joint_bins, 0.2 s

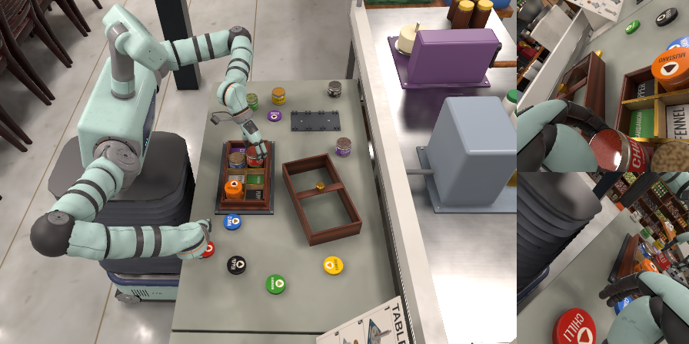R joints 68 123 -77 130 160 -57 -74, 333 -345 845, 0 0 -100, 9 100 0, 73, tips 13 -3 104, 20 82 106, 5 82 105. L joints 101 45 -72 119 84 -79 80, 466 -40 887, 0 0 -100, -71 70 0, 44, tips 13 -10 105, 20 -66 105, 5 -67 105. Torso joints 136. Base. Camera 565 -943 1873, -6 64 -77, 100 4 -5

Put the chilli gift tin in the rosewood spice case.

128 128 128 128 128 128 128 231 128 128 128 128 128 128 128 128 128 123 126 126 128 121 129 129 92 128 128 128 128 128 128 128 128 128 128 128 128 128
